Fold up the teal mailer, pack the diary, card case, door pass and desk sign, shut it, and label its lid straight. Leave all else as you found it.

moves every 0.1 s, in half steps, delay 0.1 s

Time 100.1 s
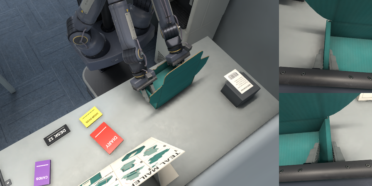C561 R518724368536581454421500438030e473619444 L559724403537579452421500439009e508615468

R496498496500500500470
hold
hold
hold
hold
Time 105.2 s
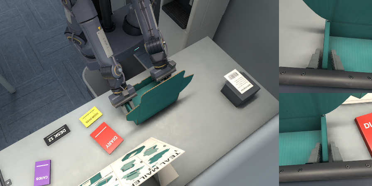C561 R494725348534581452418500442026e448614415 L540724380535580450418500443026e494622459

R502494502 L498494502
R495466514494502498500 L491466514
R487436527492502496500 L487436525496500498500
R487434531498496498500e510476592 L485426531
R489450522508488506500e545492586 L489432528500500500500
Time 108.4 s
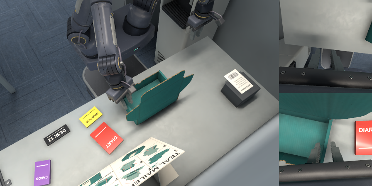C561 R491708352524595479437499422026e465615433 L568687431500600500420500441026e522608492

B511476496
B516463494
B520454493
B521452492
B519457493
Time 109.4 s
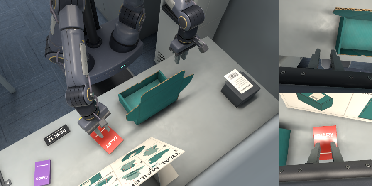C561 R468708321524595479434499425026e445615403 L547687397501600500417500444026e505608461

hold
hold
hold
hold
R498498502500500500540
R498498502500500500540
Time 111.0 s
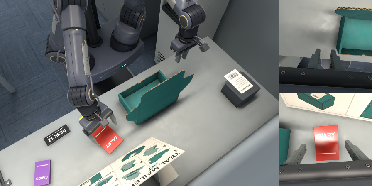C561 R469712322523595478434499425099e447616402 L548687398500600499417500444026e505608461

R494560502
R496542504
R498526502
R500514502
R500508502
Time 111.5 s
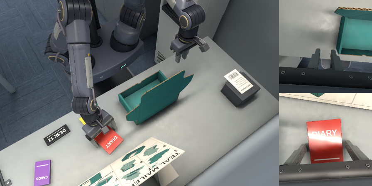C561 R468727322523595479433500426099e450620394 L548687398500600499417500444026e505608461

hold
hold
R500498500500500500460
R500498500500500500460
R498498500500500500460
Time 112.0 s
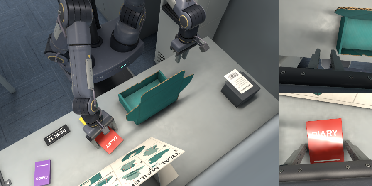C561 R468728322523595479433500426099e451620394 L548687398500600499417500444026e505608461

hold
R498498502500500500460
R500498502500500500490
R500498502500500500490e494498496
R496476508496504496490
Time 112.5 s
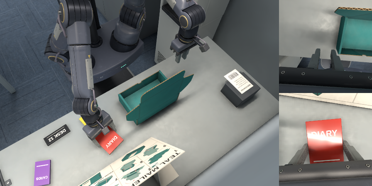C561 R468728322523595479433500426084e451620394 L548687398500600499417500444026e505608461

R489440516490508492500
R481420529483512485500
R472422545473518477500
R468438547471522475500
R472452541477520479500
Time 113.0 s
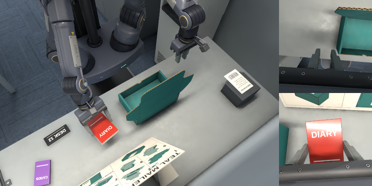C561 R463712330532586461424499435084e435610408 L548687398500600500417500444026e505608461

R474458537479518481500
R481470529483514485500
R491486514
R498496502
hold
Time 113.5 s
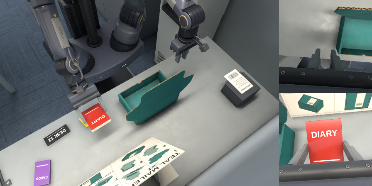C561 R458704337537576446417500444084e415606422 L548687398500600500417500444026e505608461

hold
hold
Re514502507
Re527504513
Re537506518
Re545508520
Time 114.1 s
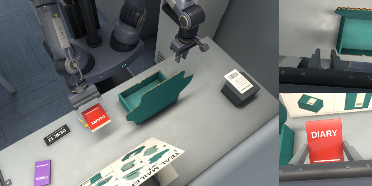C561 R458704337536576446417500444084e418607423 L548687398500600499417500444026e505608461

Re553510522
Re561514522
Re567520525
Re573526523
Re579532521
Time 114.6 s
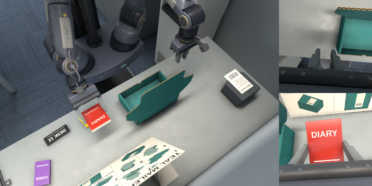C561 R458704337536576446417500444084e433610429 L548687398500600499417500444026e505608461

Re579536519
R505492516504500502500e571542533
R520478551516498511500e555552572
R531466581527498517500e556572598
R544464596531502521500e568596597
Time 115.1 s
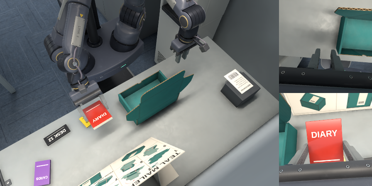C561 R461702341535579450418500443084e453621440 L548687398500600500417500444026e505608461

R560468598529502521500e551588580
R577480587523500517500e540578558
R591492574518500511500e534572539
R604510550514500507500e531556519
R611526528510498504500e530538499
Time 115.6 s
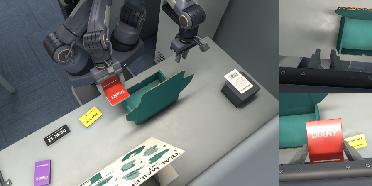C561 R479695365519593470417499444084e467645461 L548687398500600499417500444026e505608461

R606542500506498502500e527512475
R599552478e524494459
R563536479e515492467
R522512493e505494486
hold
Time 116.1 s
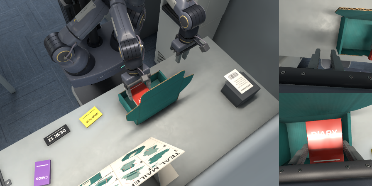C561 R505706365516595474417499444084e474649455 L548687398500600499417500444026e505608461

hold
R498510498e496492496
R498528498e498496496
R498552500e504502494
R498570500e504498490
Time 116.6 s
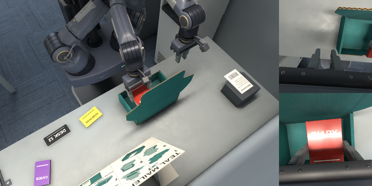C561 R505709365517595474417500444084e473648455 L548687398500600499417500444026e505608461

R500568498e507498486
R500558496e509498482
R502538496e509500486
R500520498
R498510500
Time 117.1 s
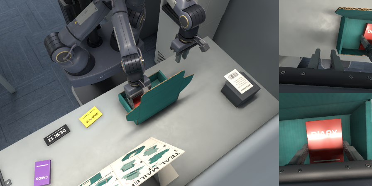C561 R506726364517595474417500444084e475648451 L548687398500600499417500444026e505608461

R498504500
hold
hold
R498500500500500500512
hold
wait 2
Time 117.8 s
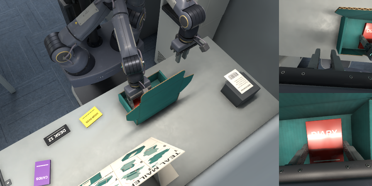C561 R506727364517595474417500444090e476649451 L548687398500600499417500444026e505608461

hold
hold
R498476502
R496432504
R496402506
R496396504
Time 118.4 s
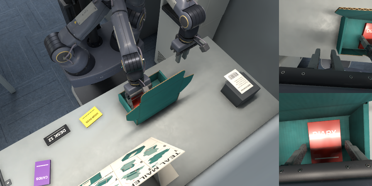C561 R506720364517595474417500444096e474646452 L548687398500600499417500444026e505608461

R484406487494488498500
R463424465482468495500
R442454446474462493500
R428482437470470491500
R423494431467484487500
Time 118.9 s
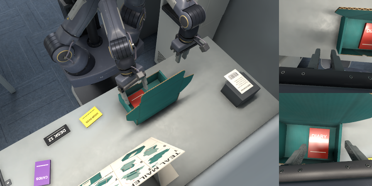C561 R499699357526591468429495429096e463634451 L548687398500600499417500444026e505608461

R421492431463496482500
R424490439465504481500
R442494458475512483500
R457496468479516485500e453466476
R463496471481516485500e439460466
